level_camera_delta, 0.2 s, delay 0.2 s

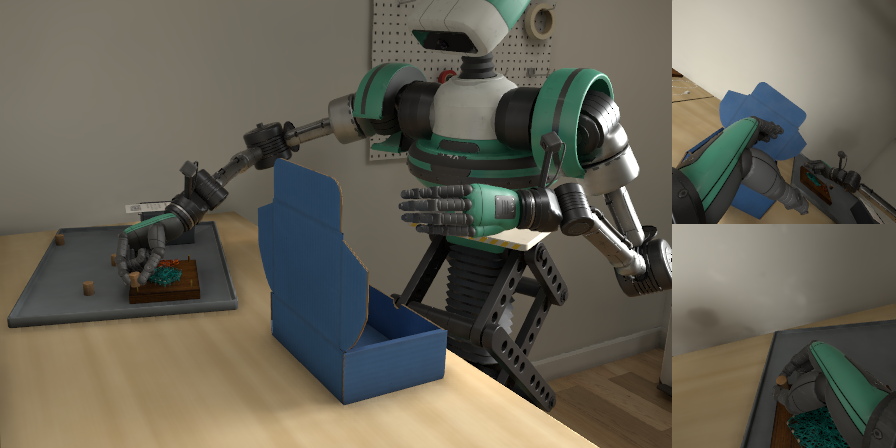R -335 380 1040, 4 67 -74, -100 0 -6, 2, tips 18 36 124, 16 59 125, 7 45 63, -10 43 56, -22 42 51. L 138 219 961, -86 15 49, 51 22 83, 96, tips 15 12 123, 21 -106 124, 4 -106 125, -13 -107 122, -28 -104 102. Base. Camera 430, 0 26 97, 100 -1 0

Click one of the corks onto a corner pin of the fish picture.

R500503500500500500498t500514495i503485494m500500500r500500499l500500500 L500500500 B500500500
